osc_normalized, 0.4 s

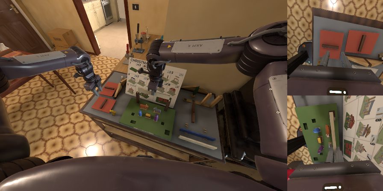R 521 -26 201, 0 0 -100, 97 -26 0, 7. L 544 361 143, 0 -1 -100, 99 -17 0, 36. Base. Head 4 52. Camera 132 8 673, 61 4 -79, 7 -100 0

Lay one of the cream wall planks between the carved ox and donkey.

[0.000, 0.000, -0.050, -0.003, 0.001, 0.015, 0.99, 0.000, 0.000, 0.000, 0.000, 0.000, 0.000, 0.34, 0.000, 0.000, 0.000, 0.000, 0.000]
